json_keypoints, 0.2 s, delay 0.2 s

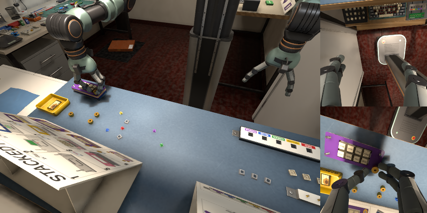R 413 -358 56, 0 0 -100, -33 94 0, 20, tips 0 -19 146, 12 18 146, -12 18 147. L 173 263 62, -1 -1 -100, -13 -99 1, 126, tips 0 75 145, 12 -74 147, -12 -74 147. Base. Camera 749 74 471, -61 -27 -75, -37 93 -3
{"right": {"points": [412.6, -358.2, 175.5, 419.2, -377.1, 55.5, 406.0, -339.2, 55.5], "thumb": [0.0, -19.0, 145.7], "index": [11.5, 18.2, 146.2], "middle": [-11.5, 18.1, 147.0]}, "left": {"points": [173.7, 263.7, 182.2, 163.3, 190.5, 62.8, 182.4, 335.3, 61.7], "thumb": [0.0, 75.1, 145.4], "index": [11.5, -74.1, 146.5], "middle": [-11.5, -74.1, 146.5]}, "base": [0.0, 0.0, 0.000]}

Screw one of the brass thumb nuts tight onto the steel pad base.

{"right": {"points": [414.4, -356.1, 169.5, 429.6, -370.3, 49.6, 399.4, -343.5, 49.4], "thumb": [0.0, -19.3, 145.8], "index": [11.5, 18.3, 146.2], "middle": [-11.5, 18.0, 147.0]}, "left": {"points": [174.0, 264.0, 182.1, 163.5, 190.7, 62.7, 182.7, 335.5, 61.5]}, "base": [0.0, 0.1, 0.000]}
